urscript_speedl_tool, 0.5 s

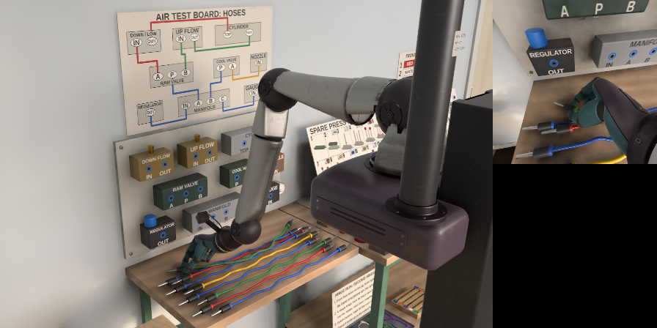R -163 739 1181, -59 79 -16, -26 0 97, 3, tips 15 34 124, 16 59 125, 7 45 63, -10 43 56, -22 42 51. Base. Camera 1604, 0 35 94, 100 0 0

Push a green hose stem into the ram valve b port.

speedl(in_tool([0.023, -0.007, -0.035, 0.01, 0.03, -0.03]), a=5)
rq_move(255)
set_thumb([0.000, 0.000, 0.000])
set_index([0.000, 0.000, 0.000])
set_middle([0.000, 0.000, 0.000])
set_ring([0.000, 0.000, 0.000])
set_little([0.000, 0.000, 0.000])
set_base([0.000, 0.000, 0.000])
